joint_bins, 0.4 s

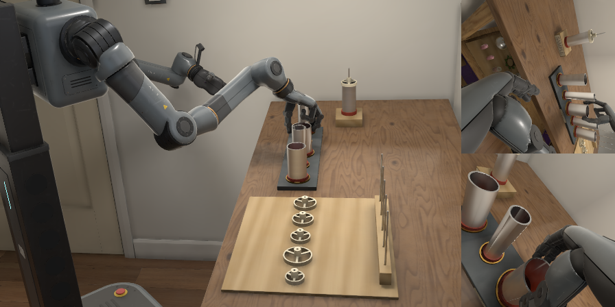R joints 21 23 -13 88 4 -75 40, 646 -314 101, -2 -1 -100, 93 -38 -1, 55, tips 17 7 124, 26 78 125, 6 79 125, -14 42 56. L joints 42 34 -49 38 -43 67 -161, 632 95 137, -33 -94 3, -68 26 68, 96, tips 17 13 122, 29 -106 123, 6 -107 125, -18 -107 121. Torso joints 680. Base. Camera -513 -1656 821, 50 76 -41, 81 -58 -8

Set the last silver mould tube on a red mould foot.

133 130 132 138 132 113 124 184 128 123 128 129 137 128 128 136 128 128 127 132 128 128 128 128 128 128 128 255 128 128 128 128 128 128 128 128 128 128 128 128 128 128 128 128
